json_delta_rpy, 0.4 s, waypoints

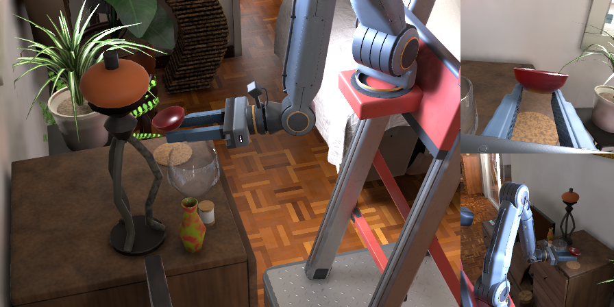R 574 114 70, 95 -26 -14, -26 -96 0, 44. Camera 720 1493 1014, -15 -79 -59, -97 22 -4

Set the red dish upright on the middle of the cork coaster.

{"arm": {"position": {"x": -0.7, "y": -0.4, "z": -11.9}, "rotation": {"roll": 0.2, "pitch": 0.7, "yaw": 0.0}}}
